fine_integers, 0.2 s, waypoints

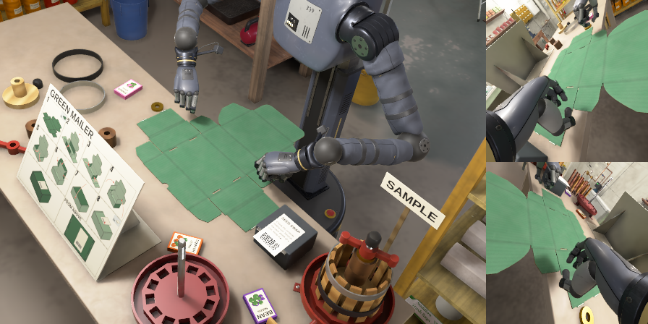R 430 -106 43, 9 14 -99, 51 84 17, 6, tips 17 32 107, 18 62 108, 6 44 75, -10 40 66, -22 39 59. L 405 251 41, 11 -14 -98, -62 76 -18, 6, tips 18 -31 106, 18 -62 108, 6 -44 74, -10 -40 66, -21 -39 60. Base. Camera 1146 917 1140, -47 -50 -73, -79 61 10
42968,-10611,4272,8258,29723,2513,586,1722,3197,10662,1781,6207,10792,641,4359,7453,-976,4024,6583,-2163,3946,5919,40522,25124,4135,-10268,28962,-2642,641,1772,-3140,10618,1786,-6206,10756,629,-4357,7425,-992,-4009,6618,-2146,-3950,5987,0,0,0

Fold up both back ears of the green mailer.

42771,-10520,1962,8260,29723,2511,619,1725,3175,10673,1715,6235,10803,579,4361,7479,-968,4028,6619,-2145,3946,5905,40535,25027,1823,-10275,28961,-2638,679,1736,-3073,10597,1755,-6221,10757,620,-4368,7467,-994,-4011,6647,-2124,-3951,6002,-20,0,5
